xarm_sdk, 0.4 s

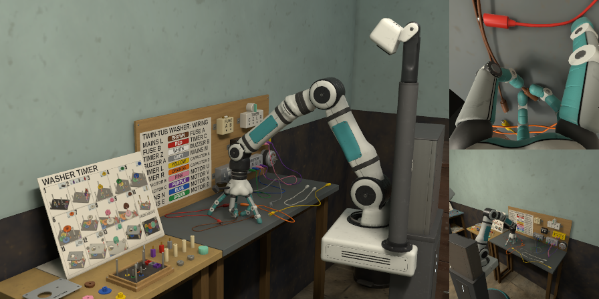R 553 -20 0, 0 7 -100, -1 -100 -7, 17, tips 0 -15 130, 102 -33 137, 12 12 131, -13 13 131, -103 -33 137. Base. Camera -268 1811 721, 42 -88 -22, -90 -43 0
arm.set_servo_cartesian([553.2, -20.1, 0.1, -175.9, 0.0, -0.4])
arm.set_gripper_position(92)
arm.move_thumb(0.0, -14.5, 129.6)
arm.move_index(102.3, -33.0, 137.2)
arm.move_middle(11.8, 12.3, 131.3)
arm.move_ring(-12.6, 12.9, 131.2)
arm.move_little(-103.2, -33.2, 137.1)
base.move(0.0, 0.0, 0.0)

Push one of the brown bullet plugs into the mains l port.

arm.set_servo_cartesian([552.8, -20.0, 9.3, -176.2, 0.0, -0.5])
arm.set_gripper_position(85)
arm.move_thumb(0.0, -17.7, 132.9)
arm.move_index(113.6, -36.6, 129.0)
arm.move_middle(9.9, 14.1, 133.2)
arm.move_ring(-9.4, 13.6, 133.3)
arm.move_little(-110.1, -35.7, 132.2)
base.move(0.2, -0.1, 0.0)
